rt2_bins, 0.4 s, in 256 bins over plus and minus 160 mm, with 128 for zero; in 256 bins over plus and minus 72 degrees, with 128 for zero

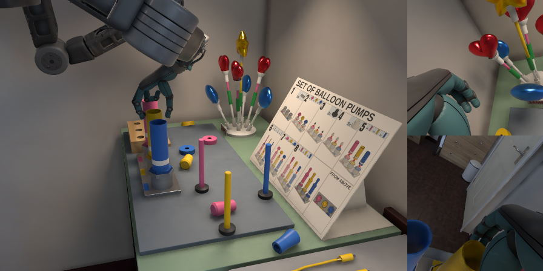R 329 28 962, 0 0 -100, -95 30 0, 55, tips 15 12 124, 23 81 126, 6 82 126, -10 40 66. L 477 351 1015, 0 -1 -100, -81 -58 1, 56, tips 15 -11 125, 23 -82 126, 6 -83 125, -10 -40 66. Base. Camera 209 -912 1285, 25 89 -38, 96 -27 -1

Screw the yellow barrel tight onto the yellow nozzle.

0 128 128 128 128 128 128 151 128 134 128 128 121 128 128 119 128 128 128 128 128 128 128 128 128 128 104 128 128 128 128 128 128 128 128 128 128 128 128 128 128 128
